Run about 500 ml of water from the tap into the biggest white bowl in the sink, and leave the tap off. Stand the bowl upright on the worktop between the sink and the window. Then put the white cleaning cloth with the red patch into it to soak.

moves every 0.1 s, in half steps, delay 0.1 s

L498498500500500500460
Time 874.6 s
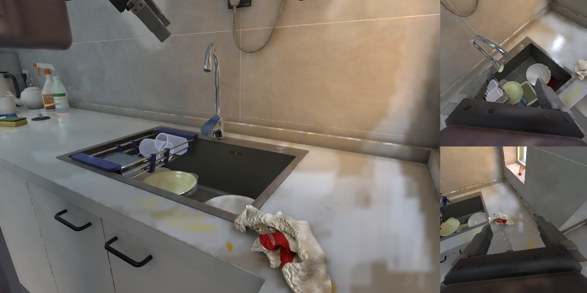C519 R491485274572549548560490420094e423393257 L475482415559573534515532406094e439376368

L501508496500504500460
R498498498 L503522494502508502460
L507542491503518505478
L512564488505528507500e506540576
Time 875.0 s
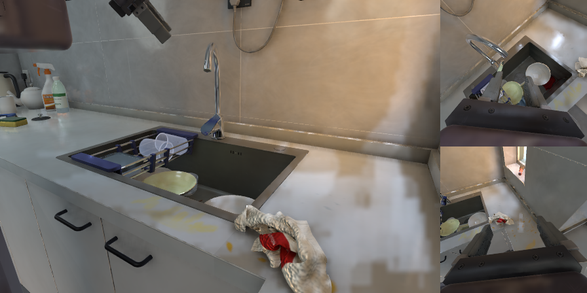C519 R491485274572549548560490420094e423393257 L476487413560574531508533406034e440379373

L514578486505532509500e508550590
R500500502 L513586484505534509500
L513588482505536509500
L513586480507536509500
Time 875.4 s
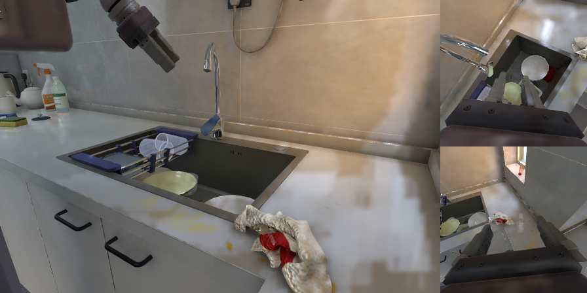C519 R491485274572550548560490420094e423394257 L479505410561577517481536408034e442392391

L513586480507536509500
L513586480507536509500
L513586482507536509500
L513586484507536509500
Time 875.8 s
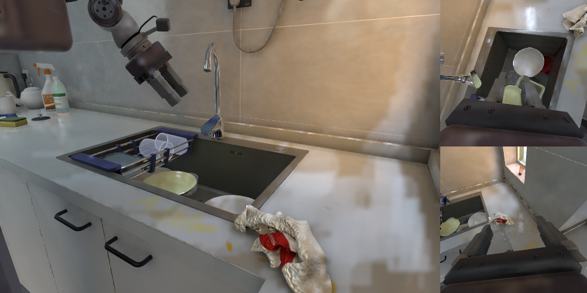C519 R491485274572550548560490420094e423394257 L482525406560580504455538419034e447409402

L511586483505534509500
L511586481505534509500
L511586481506536511500
L511588483509536509500
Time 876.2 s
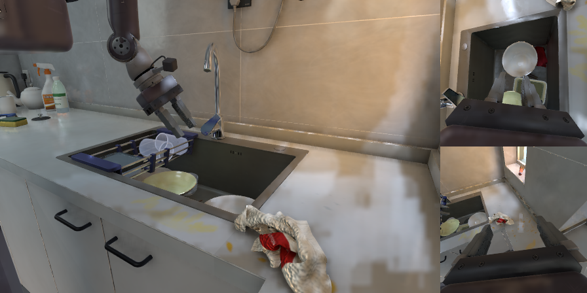C519 R491485274572550548560490420094e423394257 L485544403553584492432537436034e454426408

L511592483507534509500
L511596483507534509500
L508600485507534509500
L506604487507530509500
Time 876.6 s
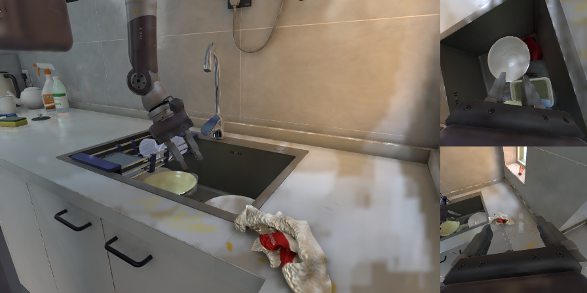C519 R491485274572550548560490420094e423394257 L488566399545588482416534458034e461446410

L505604491505526507500
L505602495505522505500
L503582496505516505500
L500556498504510503500
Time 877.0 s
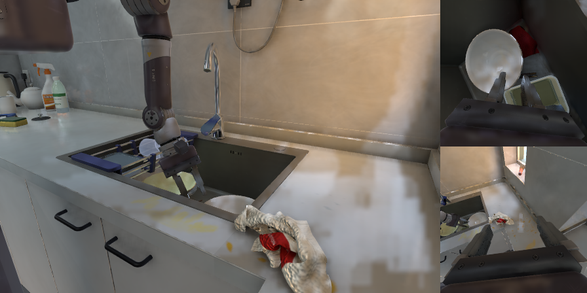C519 R491485274572550548560490420094e423394257 L489588398537590477409531474034e466466409

L500528500
L500508500502500500500
hold
hold
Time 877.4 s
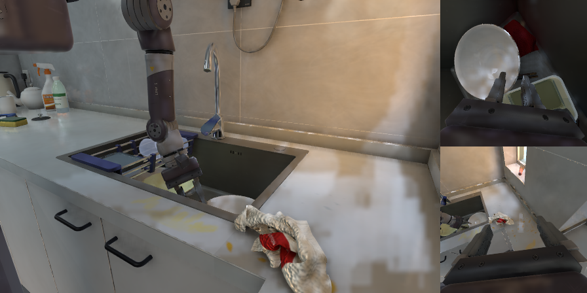C519 R491485274572549548560490420094e423394257 L489592398536590477408531477034e466470408

hold
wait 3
L496508489500500500492
L495520481
L501534478
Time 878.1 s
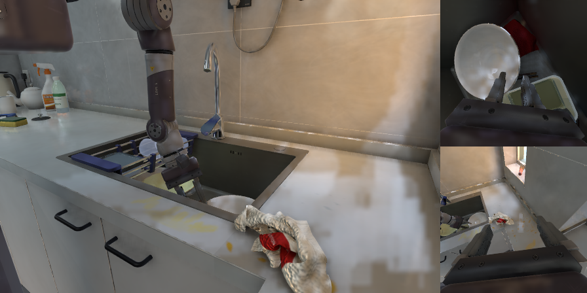C519 R491485274572550548560490420094e423394257 L489593396536590477408531476026e466472407

L509542479
L515546482
L518546487
L516538490
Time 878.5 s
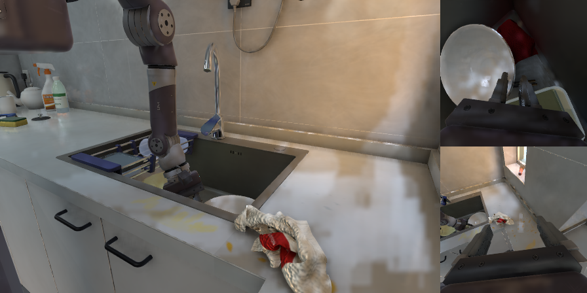C519 R491485274572550548560490420094e423394257 L491603392536590477408531476026e469482402

L511528492
L505514495
hold
hold
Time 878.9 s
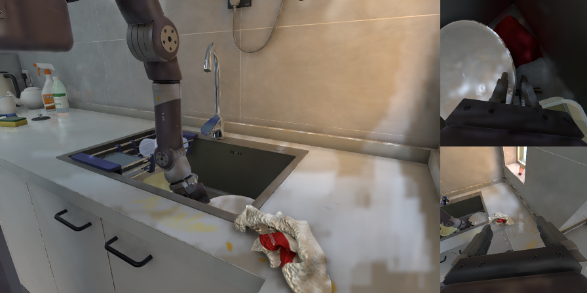C519 R491485274572550548560490420094e423394257 L493608391536591477408531476026e470487400

L498498500500500500474
hold
hold
hold
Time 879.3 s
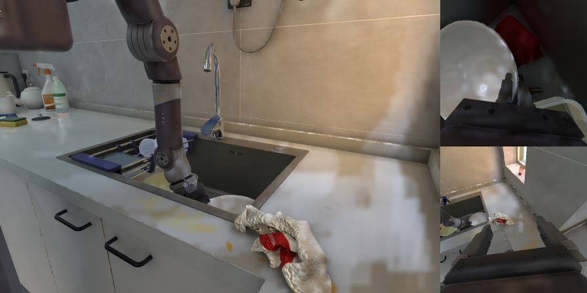C519 R491485274572550548560490420094e423394257 L493608391536590478408531477012e469486400

L498500498
hold
hold
L506486503498494500500
L513468508500488498500
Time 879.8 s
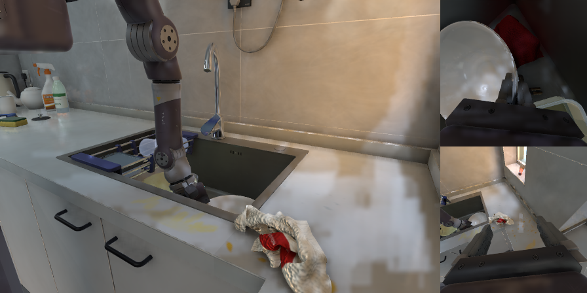C519 R491485274572550548560490420094e423394257 L493608391536590478408531477012e470486400

L521456519501480494500
L524452528501474492500
L522462538501468494500
L522478542501464496500
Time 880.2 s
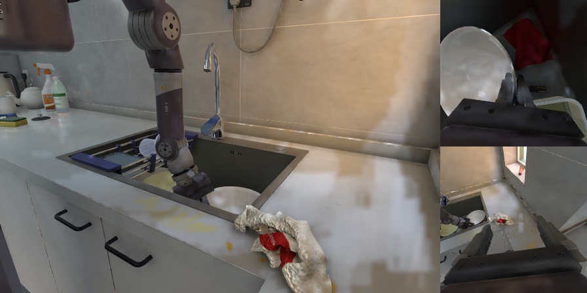C519 R491485274572550548560490420094e423394257 L498599396541590485414533461013e471478401

L520492544501462496500
L516500543503464496500
L508508538502472498500
L503516531502482498500
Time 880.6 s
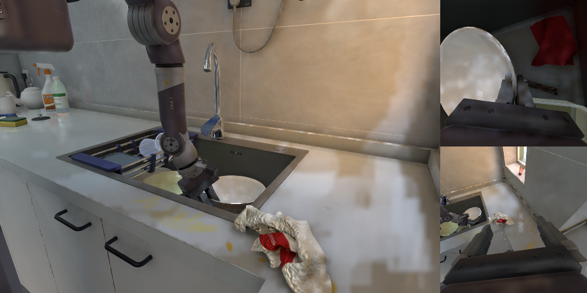C519 R491485274572550548560490420094e423394257 L502599406544590497428533439013e471479400

L499520522502490498500
L494522515
L491524509
L491520507
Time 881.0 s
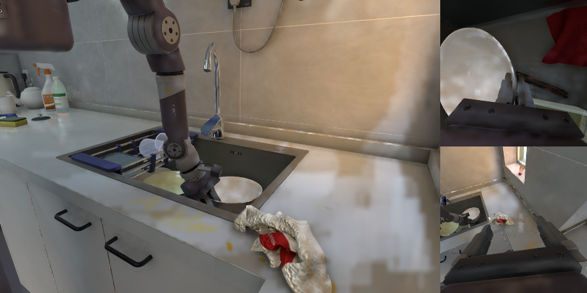C519 R491485274572550548560490420094e423394257 L502604410544590500432533434013e470485401

L491510503
L496504501502500498520
hold
hold
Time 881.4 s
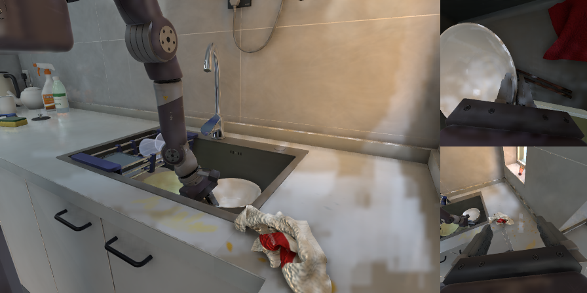C519 R491485274572550548560490420094e423394257 L501607411545590500432534434033e469487401

hold
hold
hold
L492486499
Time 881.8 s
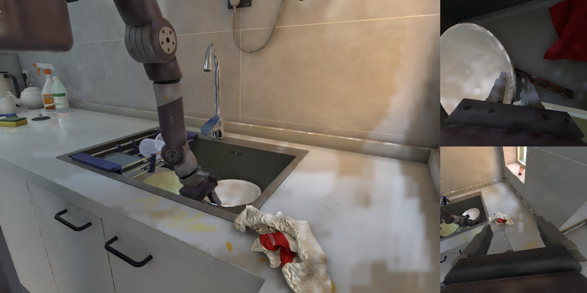C519 R491485274572550548560490420094e423394257 L501607411545589501433534435033e468487400

L484468500
L472442500
L462422500500500500515
L458412510496496497500
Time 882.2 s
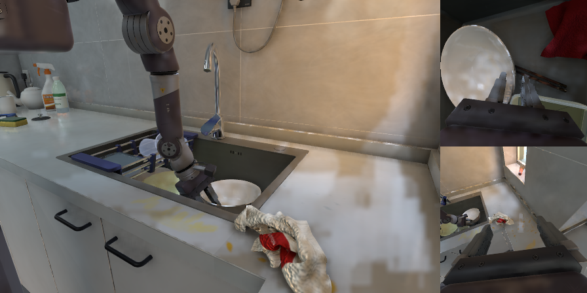C519 R491485274572550548560490420094e423394257 L497598411545589501433534435033e465475403

L458408522495492493500
L464410537492490487500
L470412548489486482500e451430555
Re502498498 L473412555489484482500e450434551
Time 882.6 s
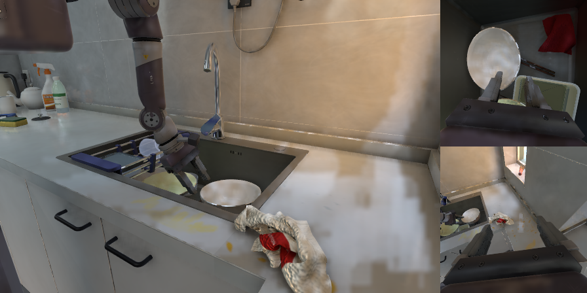C519 R491485274572549548560490420094e423393257 L489579417551586501440536429048e455458412

L475412559489484482500
L475414557489482482500
L473412557487482482500
L473412557487484480500
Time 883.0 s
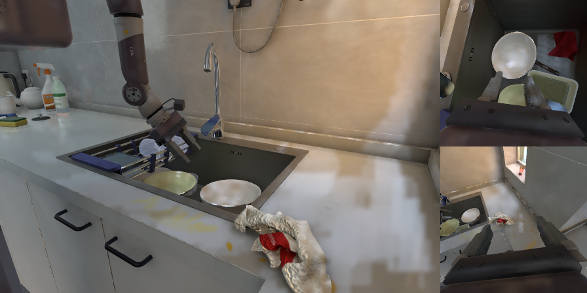C519 R491485274572549548560490420094e423393257 L483560429562579502455537419048e445445419

L477412559489484480500
L490414561489482480500
L511420562487482480500
L546444556489484482500
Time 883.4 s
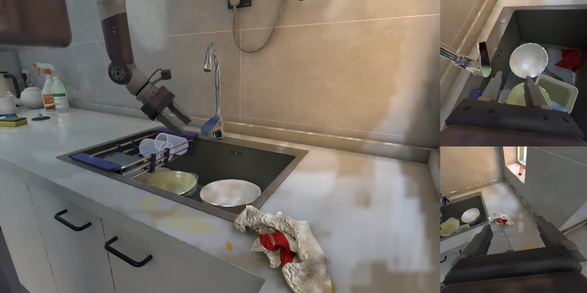C519 R491485274572549548560490420094e423393257 L480542443572569504472535411048e438435421

L576470546492486485500
L580494531494490489500
L568512517
L554522506501498496500
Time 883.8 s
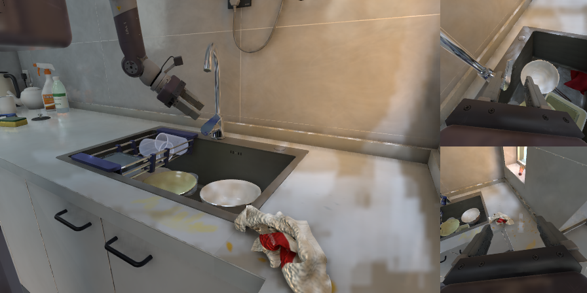C519 R491485274572550548560490420094e423393257 L494538452578563506482532407048e447438423

L544526505
L536526504
L528522500
L516512498
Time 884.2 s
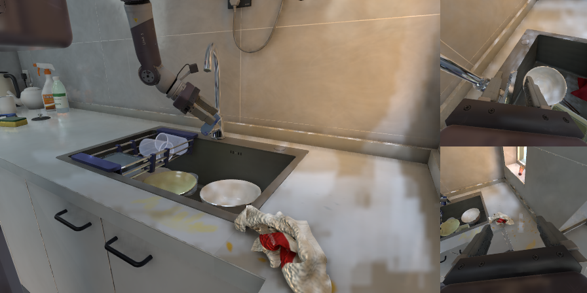C519 R491485274572549548560490420094e423393257 L503543453579562507483532407048e453445423

hold
hold
hold
hold
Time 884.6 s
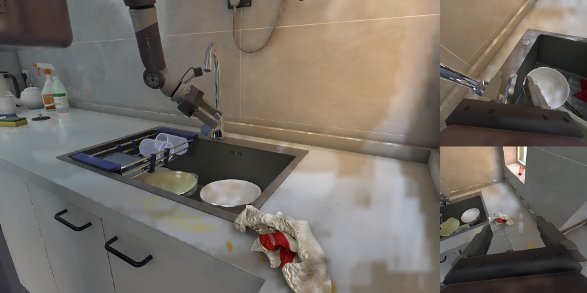C519 R491485274572549548560490420094e423393257 L505545453578562507483532407048e453445422

L495498491500500500486
L488500484
L481504481
L477508480
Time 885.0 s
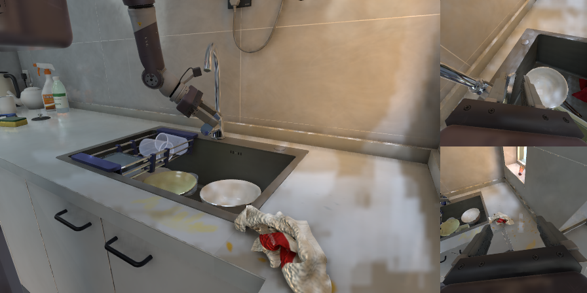C519 R491485274572550548560490420094e423393257 L503545451579561507483533407034e452445422

L477510480
L480508483
hold
L495504491
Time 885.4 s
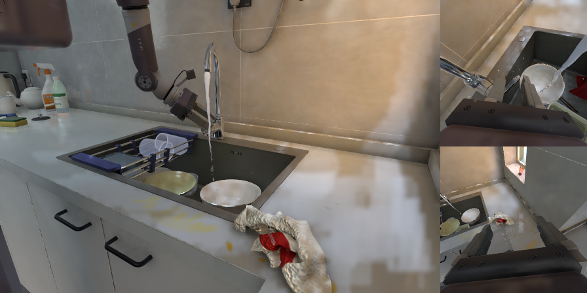C519 R491485274572550548560490420094e423393257 L499546449579561508483533407035e450445422

hold
hold
hold
hold
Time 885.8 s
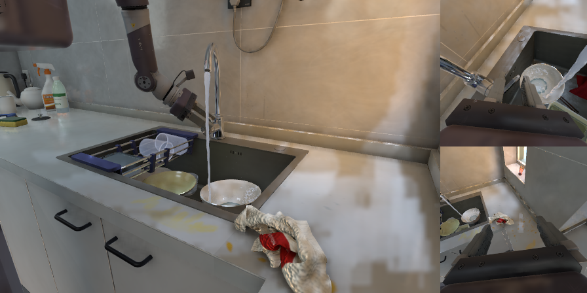C519 R491485274572550548560490420094e423393257 L499546449579561508483533407035e450445422

hold
hold
hold
hold
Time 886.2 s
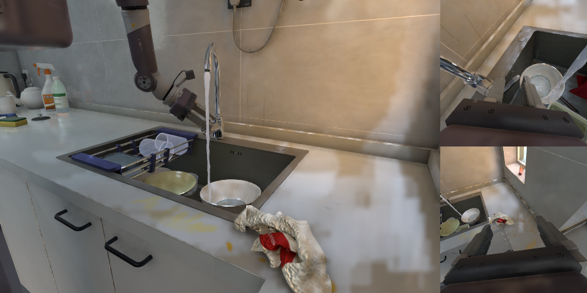C519 R491485274572550548560490420094e423393257 L499546449579561508483533407035e450445422

hold
hold
hold
hold
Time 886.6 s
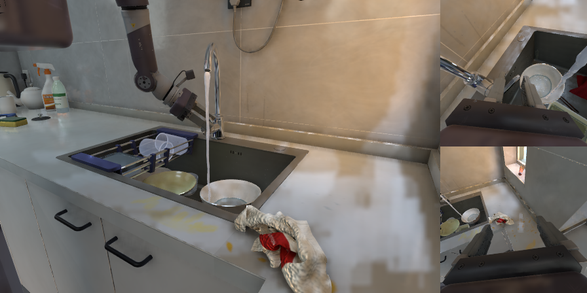C519 R491485274572550548560490420094e423393257 L499546449579561508483533407035e450445422

hold
hold
hold
hold
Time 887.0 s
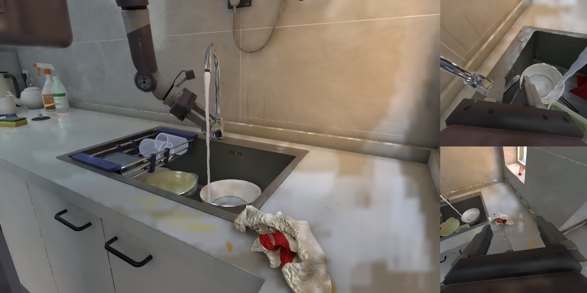C519 R491485274572550548560490420094e423393257 L499546449579561508483533407035e450445422

hold
hold
hold
hold
